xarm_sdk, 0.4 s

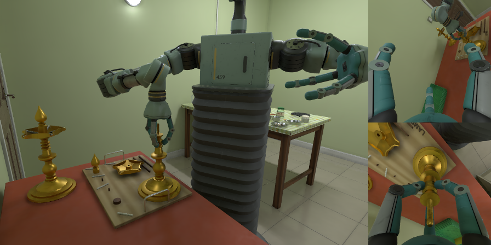R 370 -187 202, 0 0 -100, 29 96 0, 22, tips 0 -19 146, 17 10 146, -16 10 145. L 411 225 452, 25 -96 -10, -88 -18 -43, 142, tips 0 82 147, 71 -41 147, -71 -41 147. Base. Camera 974 185 459, -88 -40 -25, -41 91 1
right.set_servo_cartesian([369.5, -186.6, 202.3, -179.8, -0.2, 163.0])
right.set_gripper_position(133)
right.move_thumb(0.0, -18.7, 145.7)
right.move_index(17.1, 9.6, 145.6)
right.move_middle(-16.4, 9.5, 145.5)
left.set_servo_cartesian([410.7, 224.6, 452.5, -103.6, -63.6, -153.3])
left.set_gripper_position(850)
left.move_thumb(0.0, 82.0, 146.6)
left.move_index(71.1, -41.0, 146.5)
left.move_middle(-71.1, -41.0, 146.5)
base.move(0.0, 0.0, 0.0)

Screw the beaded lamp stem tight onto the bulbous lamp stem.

right.set_servo_cartesian([369.7, -185.6, 201.6, -179.8, -0.2, 191.5])
right.set_gripper_position(172)
right.move_thumb(0.0, -22.4, 146.0)
right.move_index(20.7, 11.3, 146.0)
right.move_middle(-20.0, 11.2, 145.9)
left.set_servo_cartesian([410.5, 224.9, 452.4, -103.6, -63.5, -153.3])
base.move(0.1, 0.1, 0.0)
